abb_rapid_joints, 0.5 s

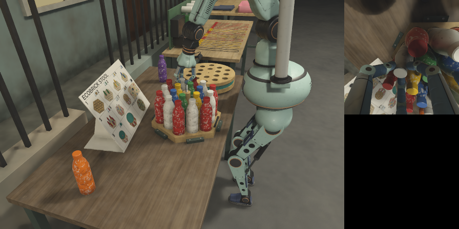R joints -34 22 126 -34 20 -56, 364 212 183, 21 -2 -98, -50 86 -12, 26, tips 0 -22 146, 17 10 145, -19 10 146. Torso joints 298. Base. Camera -1 1325 724, 30 -79 -54, -94 -34 -4
MoveAbsJ [-33.7,22.1,126.3,-34.1,19.9,-56.0], vmax, fine, tool0;
g_MoveTo 26.5;
Set_thumb [0.0,-22.4,145.8];
Set_index [17.1,10.0,145.2];
Set_middle [-18.9,10.1,145.9];
Set_torso [298.2];
Set_base [0.0,0.0,0.0];

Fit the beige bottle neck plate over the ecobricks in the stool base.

MoveAbsJ [-33.6,22.3,126.3,-34.4,19.7,-55.7], vmax, fine, tool0;
g_MoveTo 31.8;
Set_thumb [0.0,-24.8,145.7];
Set_index [19.2,11.1,145.1];
Set_middle [-20.6,11.3,145.4];
